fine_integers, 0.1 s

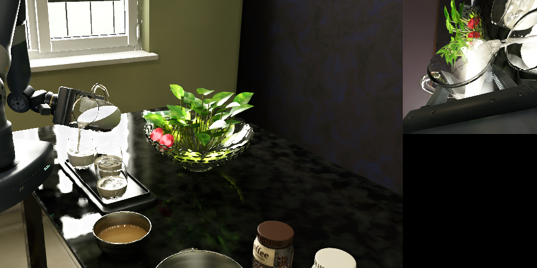R 223 324 153, 96 22 -18, -7 -43 -90, 82. Camera 757 -923 624, -16 92 -37, 98 19 4
22263,32367,15252,-17332,8697,-12475,8247

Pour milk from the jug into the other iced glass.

22246,32418,15255,-17682,8535,-12684,7253
